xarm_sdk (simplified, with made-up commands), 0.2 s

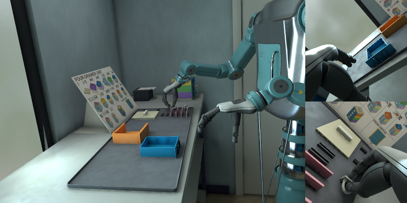R 511 -337 836, 0 0 -100, 98 -18 0, 8, tips 15 35 124, 21 58 125, 4 59 126. L 388 243 883, 42 0 -91, -91 0 -42, 96, tips 15 12 123, 21 -106 124, 4 -106 125. Base. Camera 549 985 1184, 4 -97 -23, -100 -2 -9
right.set_servo_cartesian([511.1, -337.2, 836.2, 180.0, -0.2, 79.4])
right.set_gripper_position(74)
right.move_thumb(14.8, 35.1, 124.4)
right.move_index(20.9, 58.3, 125.2)
right.move_middle(4.1, 58.7, 125.5)
left.set_servo_cartesian([387.8, 243.1, 882.7, -155.1, 0.2, -89.9])
left.set_gripper_position(850)
left.move_thumb(15.2, 12.0, 123.1)
left.move_index(21.2, -105.7, 124.2)
left.move_middle(4.1, -106.2, 125.3)
base.move(0.0, 0.0, 0.0)

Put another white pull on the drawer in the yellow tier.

right.set_servo_cartesian([511.3, -337.0, 834.5, 179.9, -0.2, 79.5])
right.set_gripper_position(75)
right.move_thumb(14.9, 35.1, 124.4)
right.move_index(20.9, 58.4, 125.2)
right.move_middle(4.1, 58.9, 125.6)
base.move(0.1, 0.1, 0.0)
